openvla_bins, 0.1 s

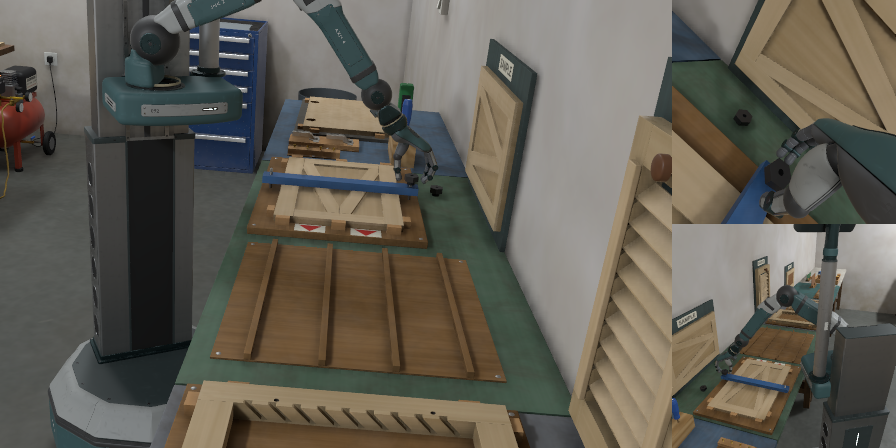R 194 -122 1905, -8 92 37, 100 7 4, 49, tips 15 15 124, 24 79 125, 7 79 125. Base. Camera 643, 8 -92 -37

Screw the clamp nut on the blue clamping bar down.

125 125 131 128 127 128 131 128 128 128 128 128 128 128 128 128 128 128 128
